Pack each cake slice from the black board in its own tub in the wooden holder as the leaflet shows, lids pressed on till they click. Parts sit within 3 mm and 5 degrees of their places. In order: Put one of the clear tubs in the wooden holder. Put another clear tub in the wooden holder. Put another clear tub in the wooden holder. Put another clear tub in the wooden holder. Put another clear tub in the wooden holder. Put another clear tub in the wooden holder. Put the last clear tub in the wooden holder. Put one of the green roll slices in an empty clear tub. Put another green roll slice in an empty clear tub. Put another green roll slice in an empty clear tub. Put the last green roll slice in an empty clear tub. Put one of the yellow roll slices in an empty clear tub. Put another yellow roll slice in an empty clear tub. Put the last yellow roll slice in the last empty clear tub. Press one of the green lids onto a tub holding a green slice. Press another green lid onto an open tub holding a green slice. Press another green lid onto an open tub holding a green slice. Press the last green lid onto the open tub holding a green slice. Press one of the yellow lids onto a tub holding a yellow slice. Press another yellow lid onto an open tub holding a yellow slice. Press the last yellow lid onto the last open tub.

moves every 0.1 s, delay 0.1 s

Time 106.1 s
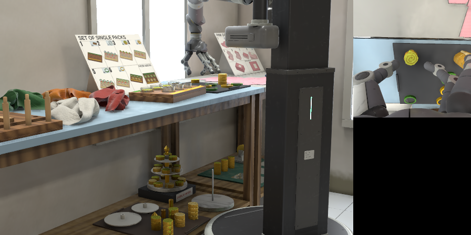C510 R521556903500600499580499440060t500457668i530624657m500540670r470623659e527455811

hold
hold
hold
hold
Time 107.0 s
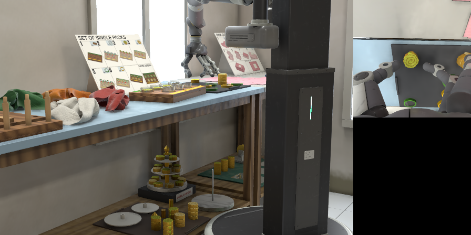C510 R521560903500600499580500440051t500461663i530624657m500535662r470622659e527457811

R500508500t500501497m500496498
Rt500501498m500496499
R500501500t500502499m500494500
Rt500503500m500495500
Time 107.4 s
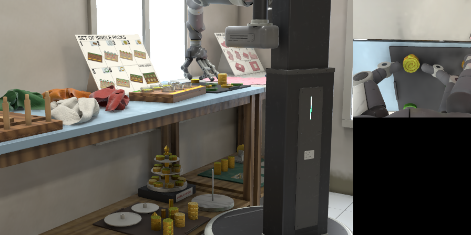C510 R521563904500600500580500440044t500463658i530624657m500531660r470622659e527458811

Rt500504500m500495500
Rm500495500
Rt500506500m500495500
Rt500506500m500495500
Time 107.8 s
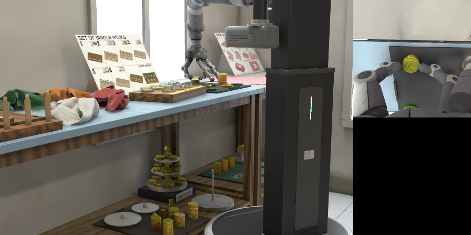C510 R521563904500600500580500440034t500467658i530624657m500525660r470622659e527458811

Rt500501500m500498499
Rt500502499i500497503m500495498r500500499
Ri500495505m500495497r500497503
R500499500t500503499i500493506m500494498r500496504
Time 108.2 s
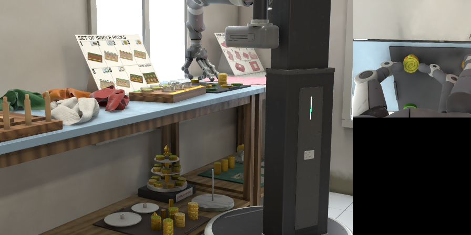C510 R521563904500600500580500440032t500468658i530623658m500524660r470620661e527458811

R500494500i500492506m500495498r500497503
R500488499500499500500i500492506r500496503
R498479495500495500500i500492506
R497472489500490500500t500504499i500492505r500497502
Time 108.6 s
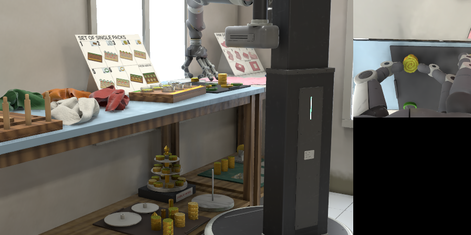C510 R521560903500600500581500442031t500468658i530614665m500523660r470615665e526454810

R494472479500481500500e489471482
R492476471499473499500t500504498i500496502m500496499r500497502
R490483467499469499500i500498501r500497502
R490489466500468500500
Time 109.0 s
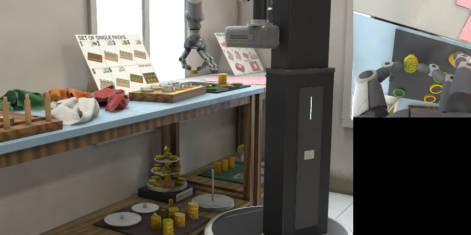C510 R518548893500600501596500471030t500469658i530607670m500523660r470612667e521439800

R491493466499468500500r500497502
R491495466499468499500
R490497466499468499500
R490498466500468499500
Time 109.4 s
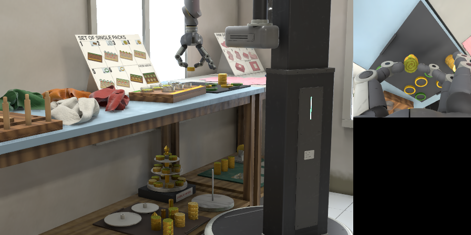C510 R514545878500600501598500522029t500470658i530606670m500523660r470609669e521426791

R490499466500468500500
R491500467499468500500
R491500467499469499500
R490500467499469499500
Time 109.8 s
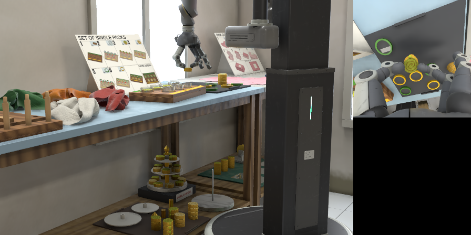C510 R510545863500600501575500566029t500470658i530606670m500523660r470609669e523416783

R490499466499468500500e505483485
R491499466500468500500
R491500467500469500500
R490500467499469500500
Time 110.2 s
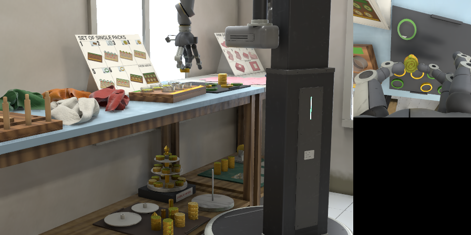C510 R506545849500600501539500592029t500470658i530606670m500523660r470609669e525410778

R490500467499468499500
R491500466500468499500
R490500466500469500500
R490500466499469500500
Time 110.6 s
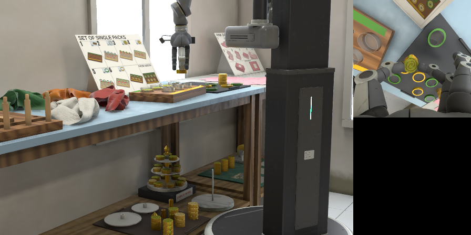C510 R501545832500600501484499599029t500470658i530606670m500523660r470609669e530402772

R491500467499469500500
R491499467499469500500t500503499m500495498r500499500
R491499467499469500500
R491500468500470500500r500498501
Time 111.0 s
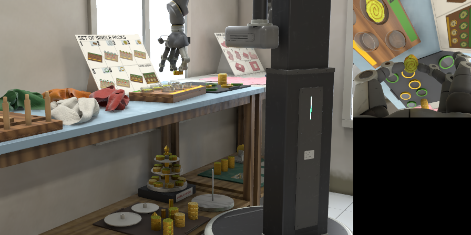C510 R497545817500600500439500579029t500470658i530606670m500522660r470608670e534397768

R492503472500474500500
R494505477499479500500
R496507486499486500500
R498508492500493500500
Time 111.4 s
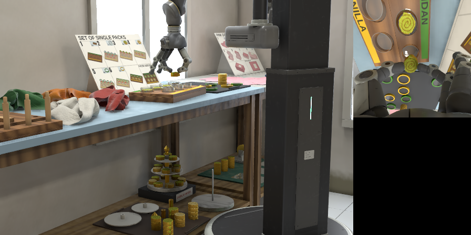C510 R493547806500600500414500551028t500470658i530606670m500522660r470606670e534396767

R499506496500497500500
hold
hold
hold
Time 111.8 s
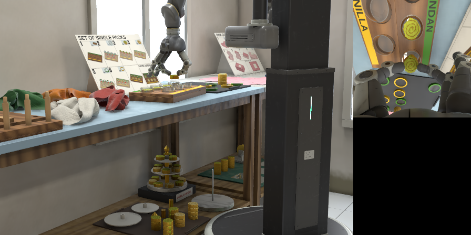C510 R493549805500600500412500547028t500470658i530606670m500522660r470606671e533397767

R500500500500500500500
hold
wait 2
R500504500500499500500
R500509500500498500500
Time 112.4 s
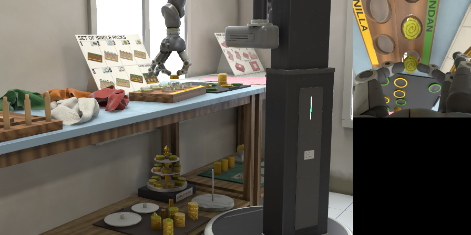C510 R493549805500600500412500547028t500470658i530606670m500522660r470606671e533397767

R500512500500498500500
R500511500
R500508500500499500500
R500505499
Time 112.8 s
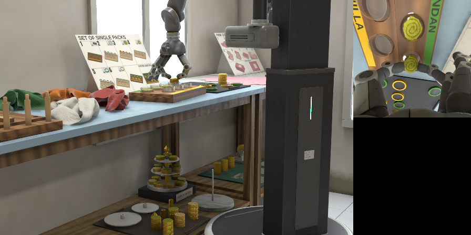C510 R493554805500600500411500545028t500470658i530606670m500522660r470606671e530400770

R500503499
R500501500
hold
hold
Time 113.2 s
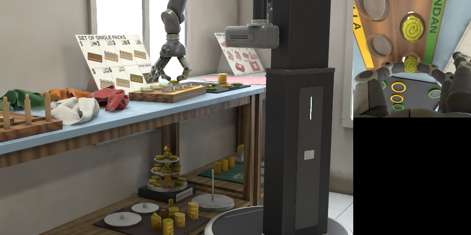C510 R493555804500600500410500544028t500470658i530606670m500522660r470606671e530401770

R500499500t500502499m500497499r500499500
R500498500t500501500m500499500
R500497500t500499500m500501500r500501500
R500495500t500497500m500502500r500501500
R500492500t500496500m500504500
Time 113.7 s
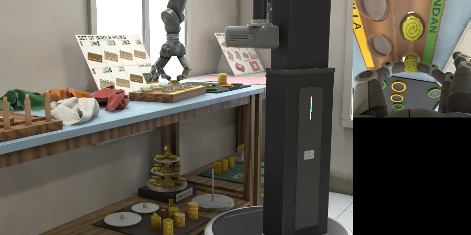C510 R493554805500600500410500544029t500470658i530606670m500522660r470607670e531400769

R501488500t500493500i500505497m500510500r500505497
R501484500t500491507i500512492m500517509r500511492
R501481501t500491510i500513491r500513490
R506480508t500493508i500512491m500509507r500512491e511489493
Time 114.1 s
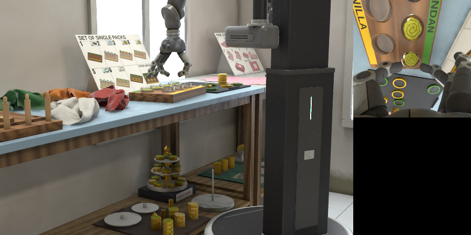C510 R493548804500600500410500544050t500462661i530613666m500536666r470613666e535396767

R514481517i500508494r500508494
R523487528500501500500t500497503i500505496r500505496
R530494538
R533498542500501500500t500501499i500501499
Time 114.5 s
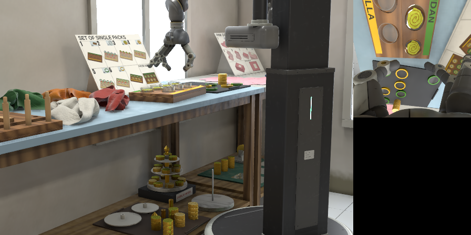C510 R501541814500600500411500545062t500456669i530623658m500541670r470624658e541393771

R534499542
R534500542500501500500t500502498
R534500542500502499500
R534500542
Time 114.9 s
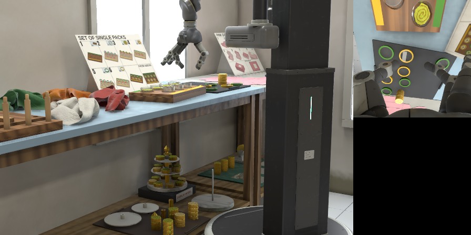C510 R516541833500600500411500546060t500457668i530624657m500541670r470624658e547394781

R534500542500501500500
R534500542500502500500
R534500542
R534500542501501500500e511509522
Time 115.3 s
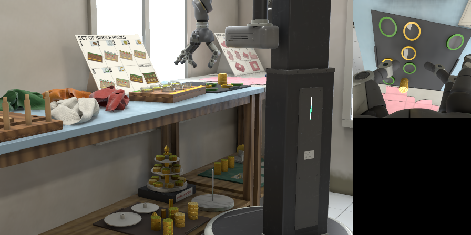C510 R531541852500600499412500548060t500457667i530624657m500541670r470624658e554398792

R534500542501501500500e511511522
R534501541500501500500e513513523
R533502540500501500500
R527507534501501500500
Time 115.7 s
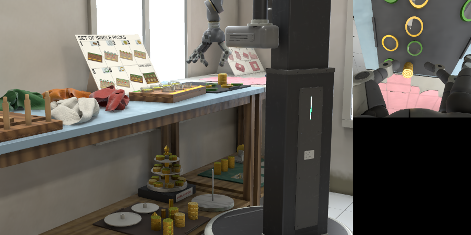C510 R546541871500600499413501549060t500457667i530624657m500541670r470624658e559403803

R521511527501501500500
R512512516
R506511507
R501507501
